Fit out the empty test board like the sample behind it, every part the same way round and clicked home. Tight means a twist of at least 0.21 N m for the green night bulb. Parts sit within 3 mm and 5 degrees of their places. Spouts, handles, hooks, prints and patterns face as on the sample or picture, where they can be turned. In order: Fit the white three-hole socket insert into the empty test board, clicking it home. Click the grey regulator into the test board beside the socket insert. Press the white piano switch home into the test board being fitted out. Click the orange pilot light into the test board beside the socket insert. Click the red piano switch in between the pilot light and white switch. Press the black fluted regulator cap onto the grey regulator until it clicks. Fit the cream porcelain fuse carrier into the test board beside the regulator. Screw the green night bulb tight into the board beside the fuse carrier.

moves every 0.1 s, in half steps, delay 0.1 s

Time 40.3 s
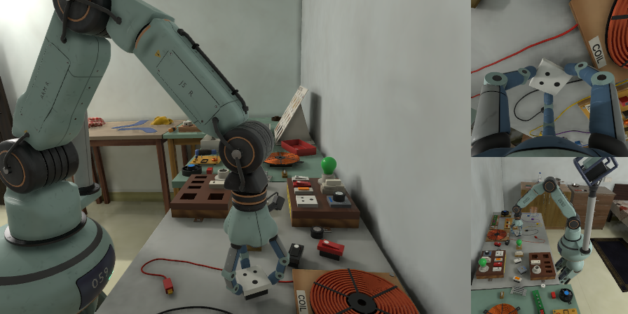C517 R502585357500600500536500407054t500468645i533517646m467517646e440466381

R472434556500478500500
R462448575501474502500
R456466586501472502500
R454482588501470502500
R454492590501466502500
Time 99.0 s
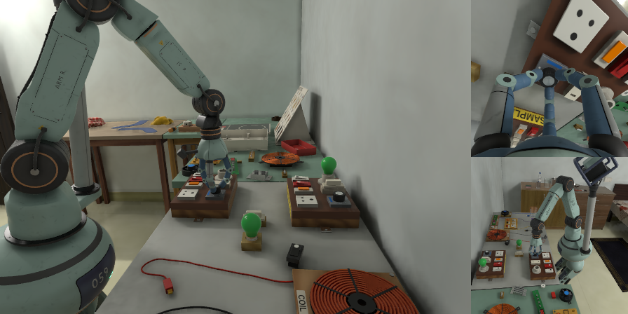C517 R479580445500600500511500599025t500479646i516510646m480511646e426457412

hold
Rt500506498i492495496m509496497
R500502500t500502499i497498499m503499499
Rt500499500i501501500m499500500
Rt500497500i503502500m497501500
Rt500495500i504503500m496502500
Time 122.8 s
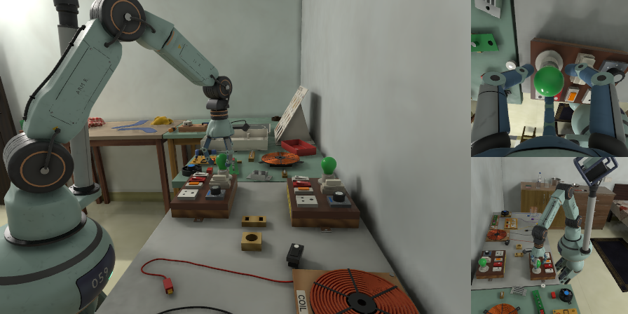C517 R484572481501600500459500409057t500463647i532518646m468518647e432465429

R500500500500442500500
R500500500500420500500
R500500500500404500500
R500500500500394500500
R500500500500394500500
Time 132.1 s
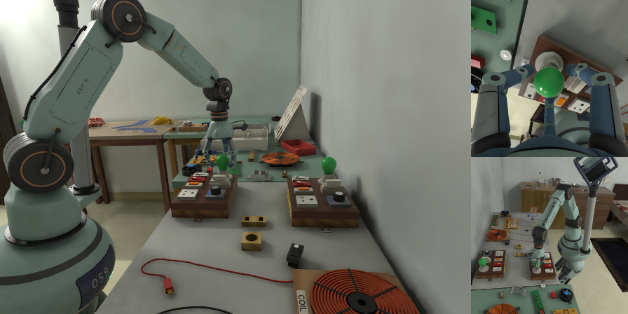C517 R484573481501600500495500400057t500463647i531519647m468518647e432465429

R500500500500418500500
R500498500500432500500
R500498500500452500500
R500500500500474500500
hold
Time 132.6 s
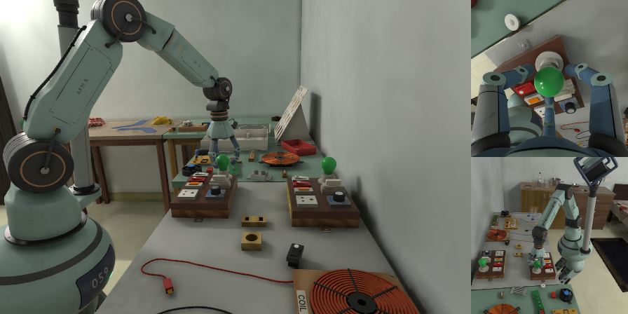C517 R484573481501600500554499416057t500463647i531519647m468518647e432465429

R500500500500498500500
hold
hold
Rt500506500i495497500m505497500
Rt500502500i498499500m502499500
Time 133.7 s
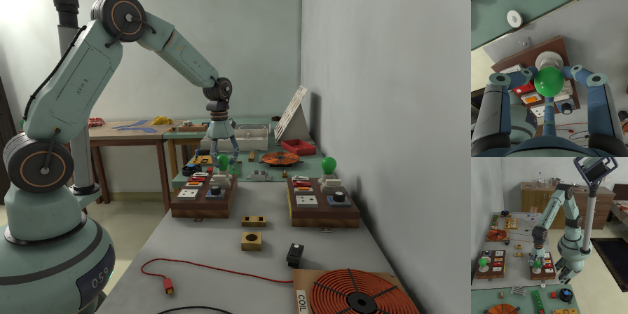C517 R484573481501600500555499416042t500470646i525515646m475514646e432465429

R500500500500504500500t500515494i481489491m519489491
R500498500500522500500
R500498500500544500500t500513495m517490492
R500498500500568500500i482492492
R500498500500586500500
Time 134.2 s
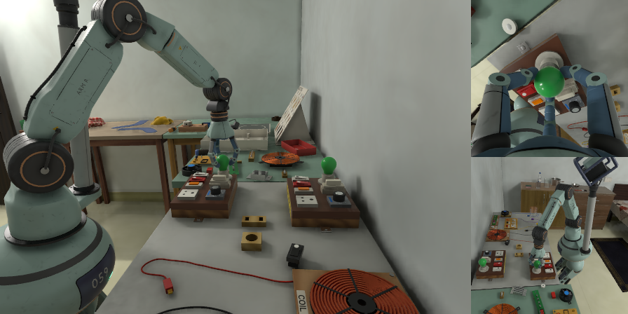C517 R484573481501600500526499404039t500472645i525512645m478515645e432466429

R500498500500594500500i481494492m515488492
R500496500500590500500i479497492m513485492
R500496500500576500500i480499493m510481493
R497496500502558499500i480501493m508477493
R498494501502534499500m507476492
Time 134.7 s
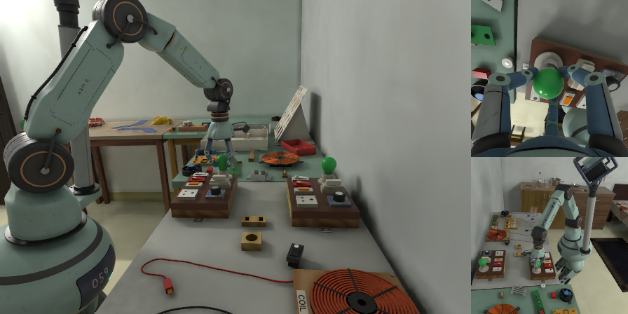C517 R484574481501600500455500411037t500472645i523509645m482520645e432466429

hold
Ri483498493m505475492
hold
Rt500511496i489497495m506482494
Rt500504499i496499499m502495499
R500494503t500499500i501500500m502503500
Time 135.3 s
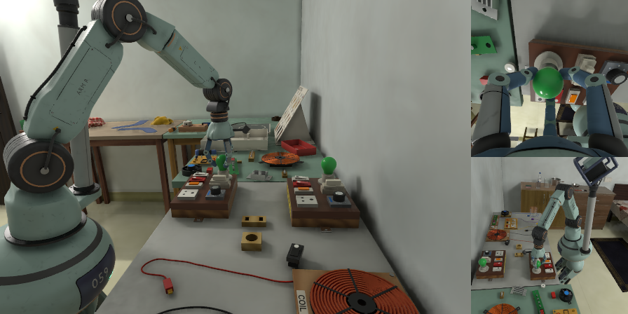C517 R484573481501600500451500413038t500471646i522513645m478515645e432465429

Rt500497500i502501500m500504500
Rt500495500i503501499m499505499
Rt500486500i513507500m487507500
Rt500489500i515508500m484505500
Ri511506501m488501501
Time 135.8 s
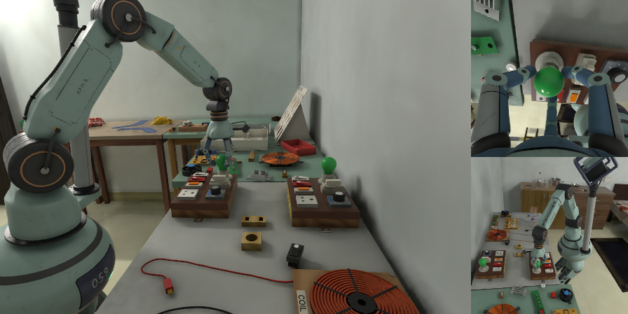C517 R484573481501600500450501413057t500461646i531518646m472522646e432465429

Rt500499501i504502501
Rt500500501i500500501m499498501
R500498500
R500490500m500499500
R500480500
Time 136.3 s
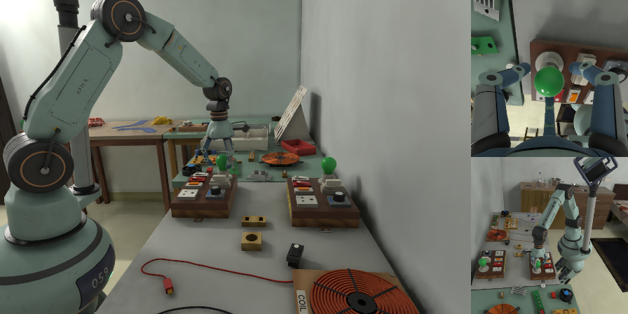C517 R484572481501600500450500413069t500458647i537522647m463522647e432465428

R500460500
R499442498
R493426495
R489420491
R484426488
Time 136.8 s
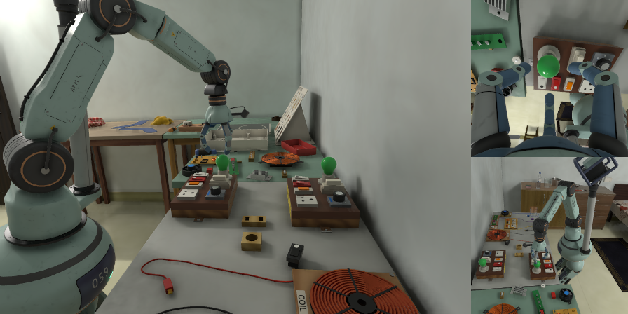C517 R483555480501600500450501413069t500458647i537521647m463521647e426460423

R481440485
R485458486
R491476492
R496490495
hold
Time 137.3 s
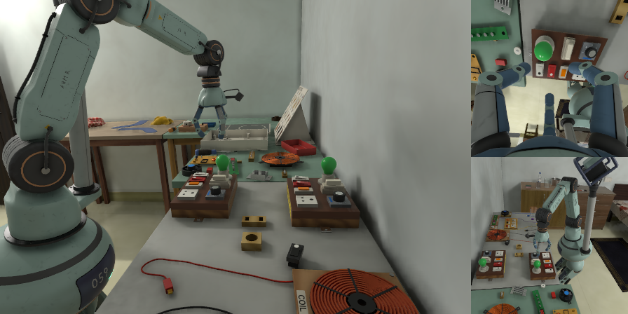C517 R479545477501600500450501413069t500458647i537521647m463521647e421456419

hold
hold
hold
hold
hold
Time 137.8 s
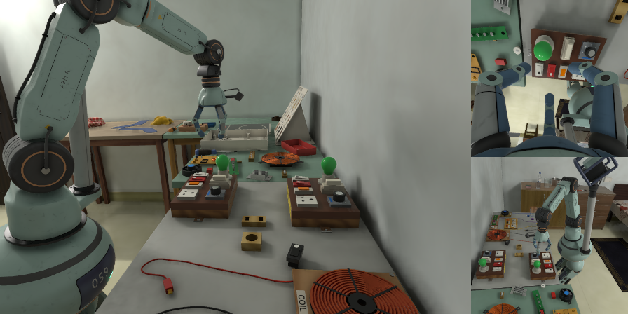C517 R479545477501600500450500413069t500458647i537521647m463521647e421456419

hold
hold
hold
hold
hold
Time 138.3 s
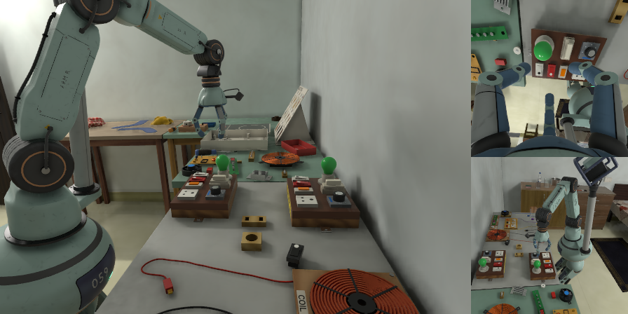C517 R479545477501600500450500413069t500458647i537521647m463521647e421456419

done
